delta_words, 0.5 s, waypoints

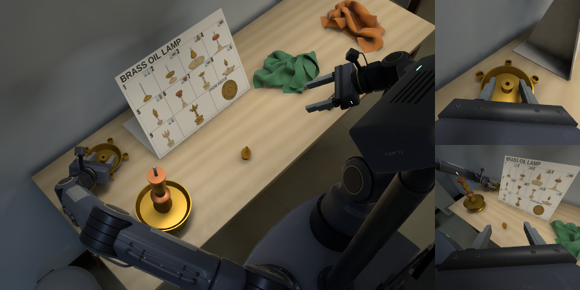R 250 910 754, -81 57 11, 14 0 99, 71. L -352 1175 726, 15 54 83, 98 0 -18, 50. Base. Camera 1199, 0 84 55, 100 0 0

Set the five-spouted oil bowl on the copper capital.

R right 0 L right 1 down 1 away 1 tipaway 0 close 40 B500500500
